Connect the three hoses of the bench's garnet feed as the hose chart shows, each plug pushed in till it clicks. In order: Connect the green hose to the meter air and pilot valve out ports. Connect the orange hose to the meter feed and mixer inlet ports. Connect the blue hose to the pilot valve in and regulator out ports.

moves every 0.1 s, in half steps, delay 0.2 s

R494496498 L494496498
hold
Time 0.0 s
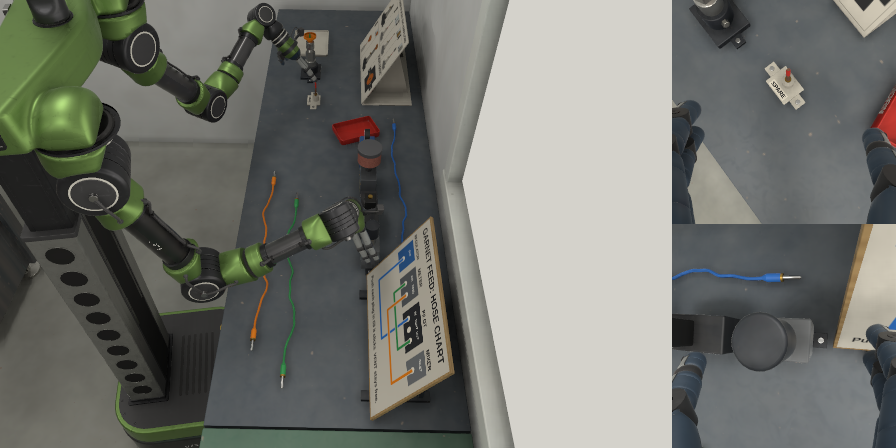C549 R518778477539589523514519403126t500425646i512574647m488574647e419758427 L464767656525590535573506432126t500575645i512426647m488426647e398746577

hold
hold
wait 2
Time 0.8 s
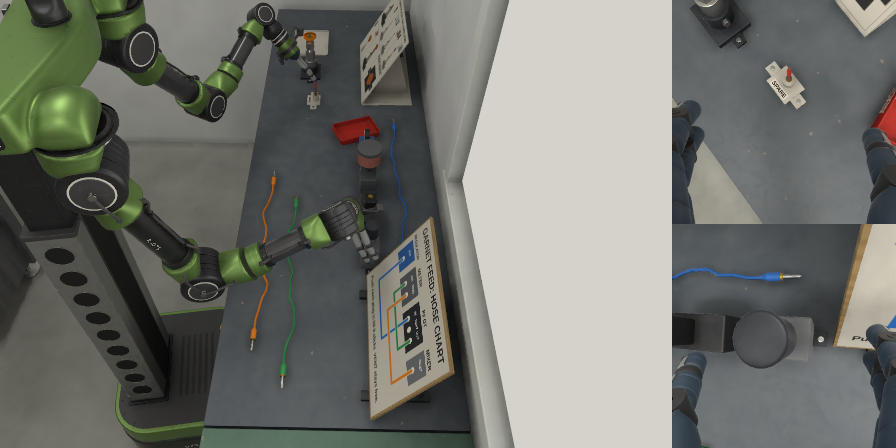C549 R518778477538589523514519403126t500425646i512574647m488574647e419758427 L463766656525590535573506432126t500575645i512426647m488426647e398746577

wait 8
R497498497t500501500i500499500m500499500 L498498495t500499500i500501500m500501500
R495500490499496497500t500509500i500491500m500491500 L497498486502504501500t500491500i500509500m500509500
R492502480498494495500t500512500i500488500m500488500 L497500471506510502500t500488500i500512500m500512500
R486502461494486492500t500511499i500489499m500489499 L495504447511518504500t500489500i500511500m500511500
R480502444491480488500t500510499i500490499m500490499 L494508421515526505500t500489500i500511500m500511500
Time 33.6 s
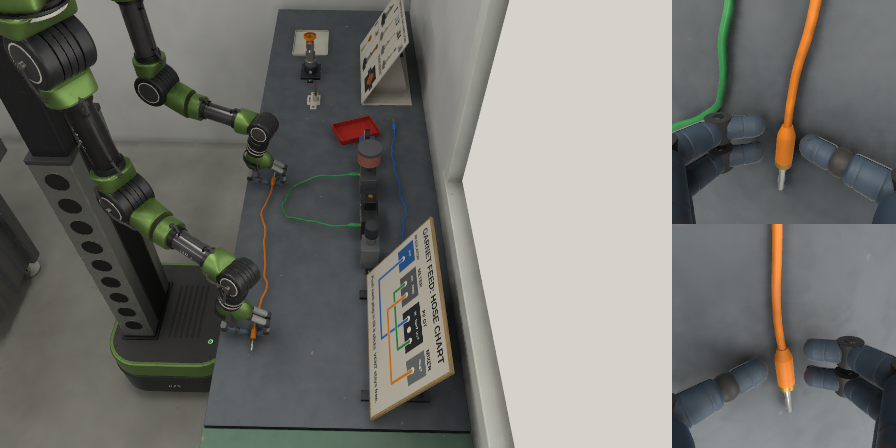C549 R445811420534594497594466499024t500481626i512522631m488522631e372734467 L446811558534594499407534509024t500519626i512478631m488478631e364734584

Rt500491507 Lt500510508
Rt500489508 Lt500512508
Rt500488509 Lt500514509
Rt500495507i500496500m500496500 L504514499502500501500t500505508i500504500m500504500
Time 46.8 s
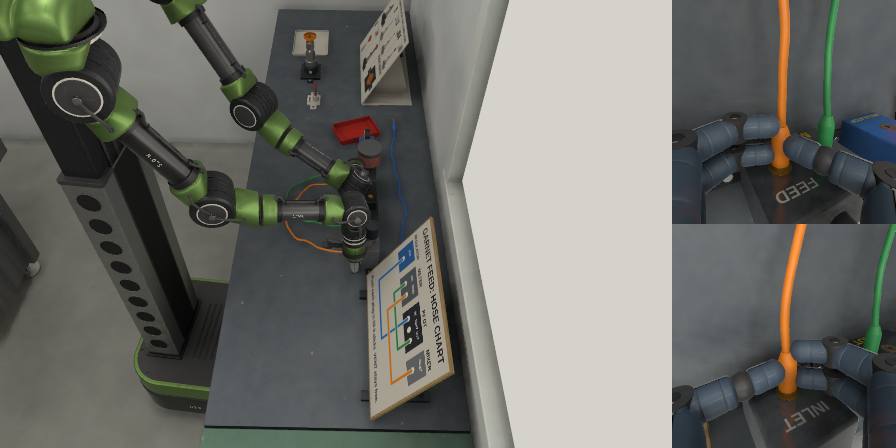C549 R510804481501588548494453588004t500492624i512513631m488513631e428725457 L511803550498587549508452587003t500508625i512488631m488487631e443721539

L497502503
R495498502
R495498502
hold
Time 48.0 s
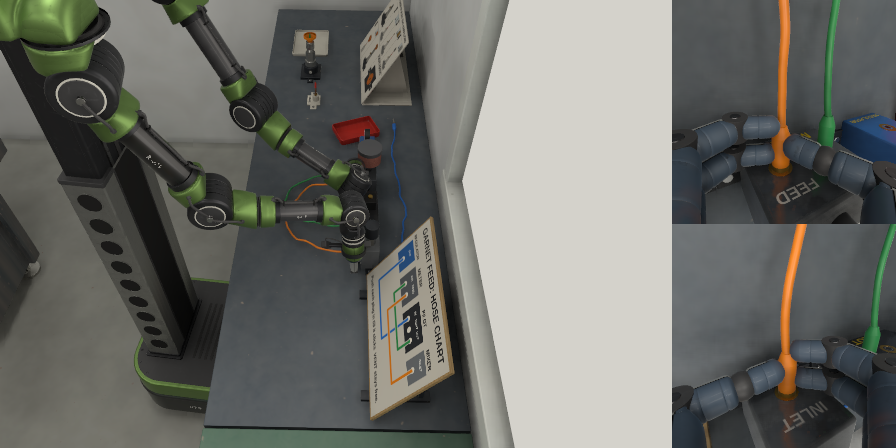C549 R509804481501588548494452588004t500492624i512512631m488513631e426726457 L510803550498587549508451587003t500508625i512488631m488487630e442722540

L510502501
L501502503
L493502502
L493502502
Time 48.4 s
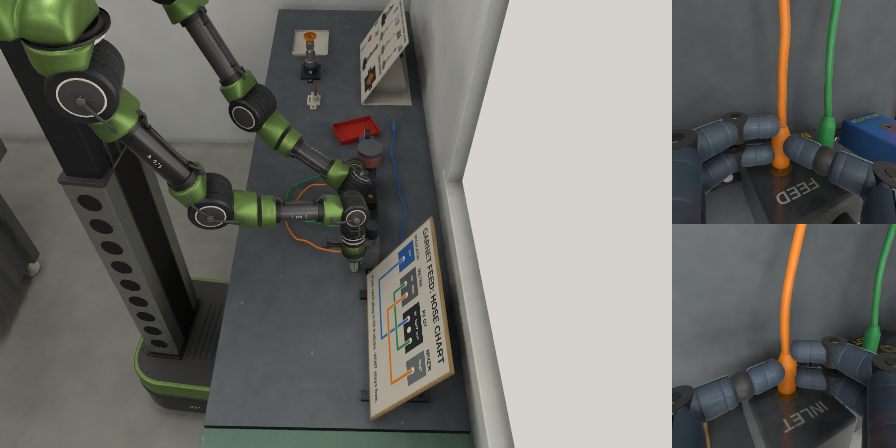C549 R510804481501588548494452588004t500492624i512512631m488513631e426726457 L510803550499587548508452587003t500508625i512489631m488487630e442722540

L493502502
hold
hold
hold
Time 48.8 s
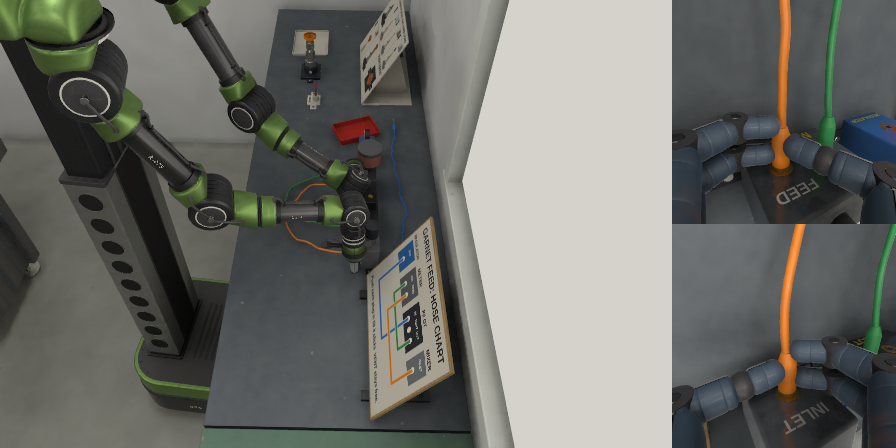C549 R510804481501588548494453588004t500492624i512512631m488513631e425726456 L510803550499588548508452587003t500508625i512489631m488487631e440723541

Rt500509495i500488492m500487491 Lt500489493i500512492m500513492
Rt500497502i500499497m500498497 Lt500502500i500501497m500502497
Rt500488505i500507499m500506499 Lt500512504i500492500m500494500
Rt500487506i500508500m500507500 Lt500513504i500491500m500492500
Rt500488505i500508501m500507500 Lt500513504i500491501m500492501
Rt500495502i500503501m500503500 Lt500505501i500496500m500496500
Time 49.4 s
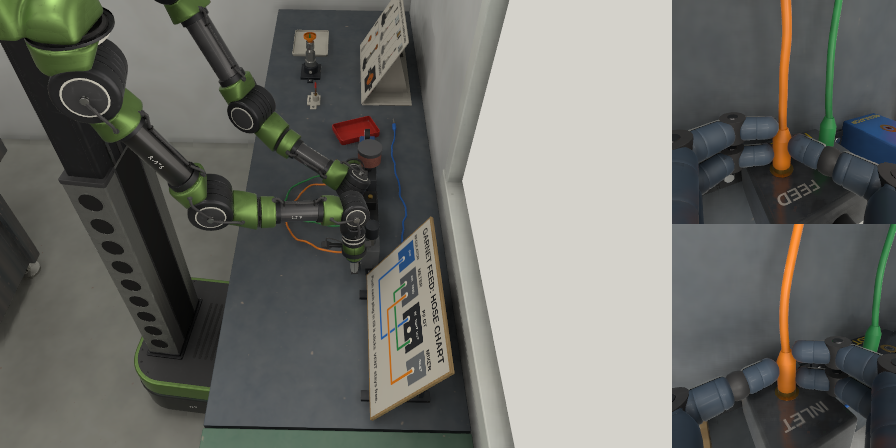C549 R510804481501588548494453588014t500485627i512516630m488516630e425726456 L510803550499588548508452587013t500515627i512485630m488484630e439723541

Rt500499500 Lt500501500i500499500m500499500
Rt500501499 Lt500499500m500501500
hold
R496496499t500501500 L496494499t500499500
R491486497 L491486497
R485476495 L484476496499500497500
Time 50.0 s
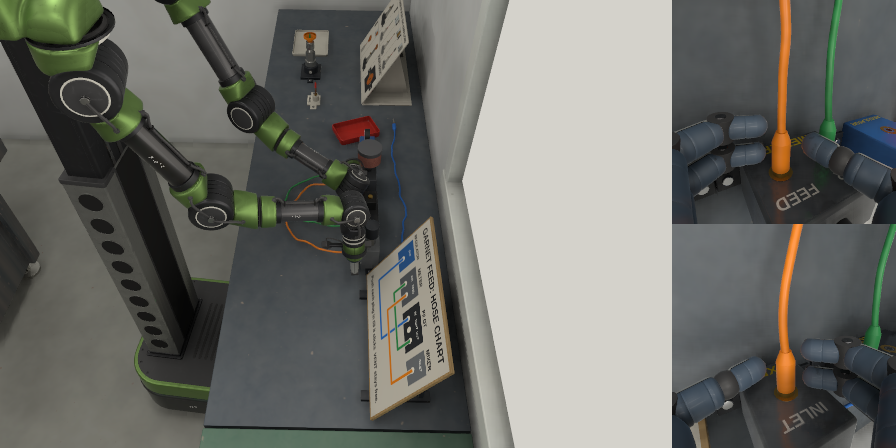C549 R510804481501588548494453588025t500478629i512520631m488521631e425726457 L510803550499588548508452587025t500522629i512480630m488480630e439724541

R479468494499504497500 L480470495496498494500
R476464496496508494500 L478464496491496488500
R477466498493514491500 L477466498486494480500
R480470501490518486500 L478470501480492474500
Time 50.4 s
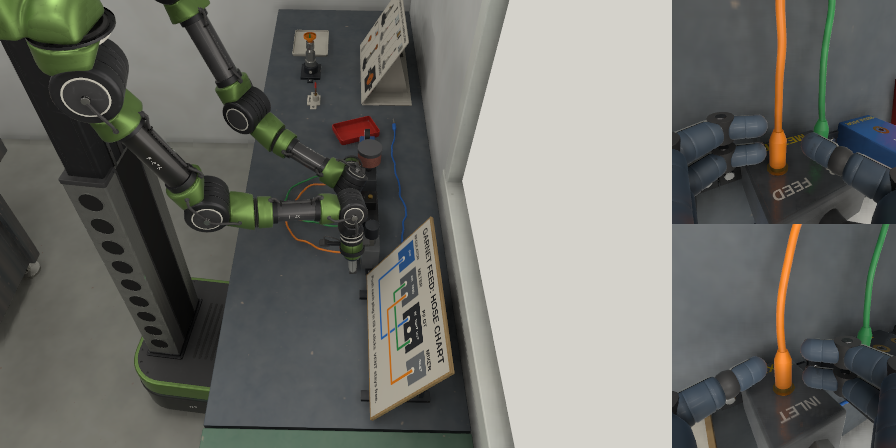C549 R508801480502588547494453588025t500479630i512520631m488521631e421728456 L508800549500588547507453588024t500521629i512480630m488480630e434726543

R482476502489522483500 L482474504475490470500
R483478505487522483500 L483476505473490469500
R483478505490522481500 L483478505473490469500
R483478505490524481500 L483478505473488469500
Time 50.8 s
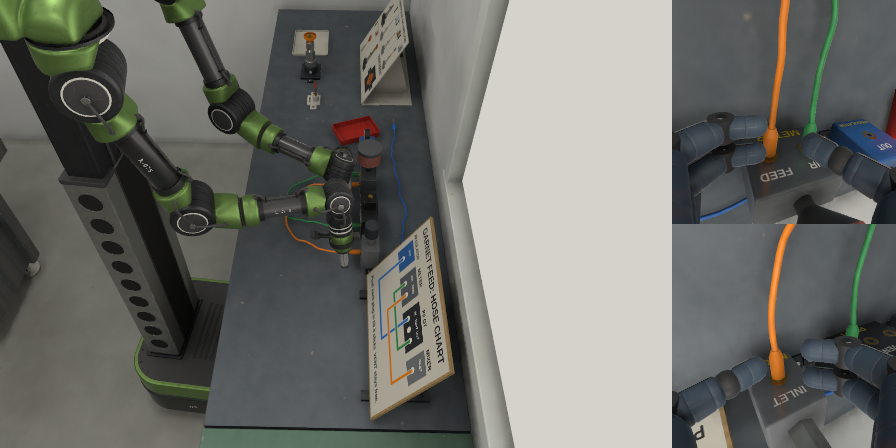C549 R505795480514590542500458591025t500479630i512520631m488521631e412731456 L505795549512592537496463593024t500521629i512480630m488480630e423731549

R484478503490524480500 L483476505471488468500
R484478503492524480500 L483476505470490470500
R484478503492522480500 L483478505468490470500
R482478502494522481500 L483478505468490471500
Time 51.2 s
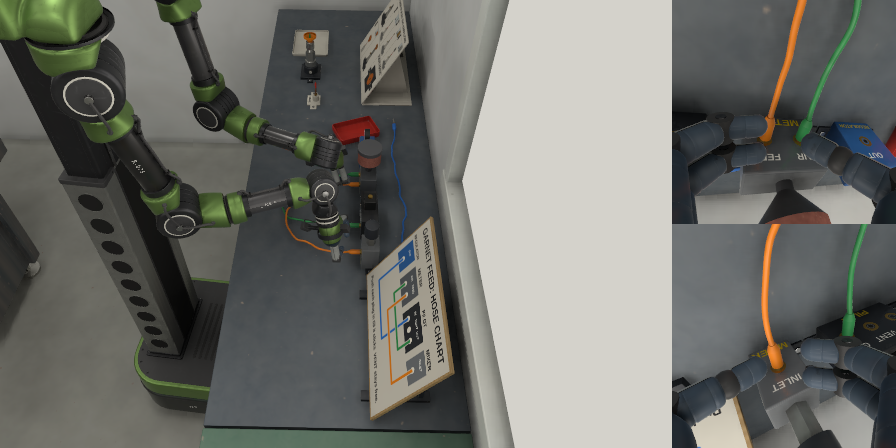C549 R502791480530590532509464593025t500479630i512520631m488521631e404733455 L502791549528593522484482597024t500521629i512480630m488480630e411734555

R482478504495522479500 L483478505468488471500
R484478503495524477500 L483478505469488474500
R484478496498526482500 L484478509470486477500
R484478486503528486500 L486480514471482481500
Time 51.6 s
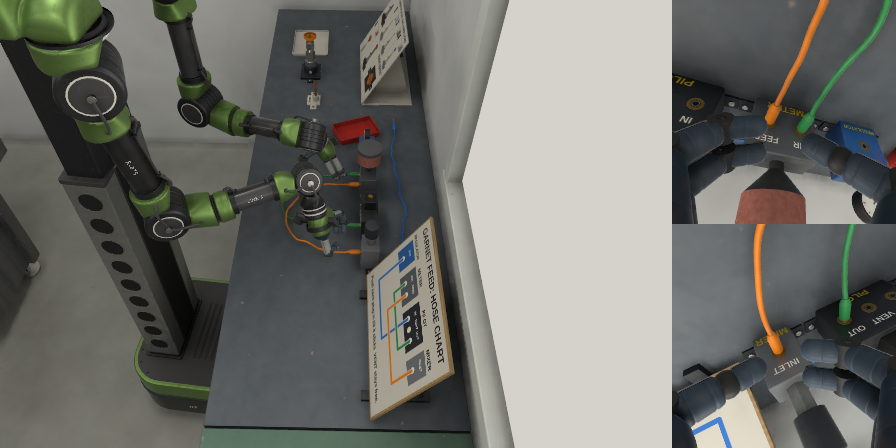C549 R500787481545586523518466592025t500479630i512520631m488521631e397734454 L500787549545589506476505597024t500521629i512480630m488480630e399734560

R485478471508532494500 L490480522474474489500
R486480461513534498500 L492480527479468494500
R487480453518538504500 L496480530479464499500
R488480449518538504500 L495482532480462501500
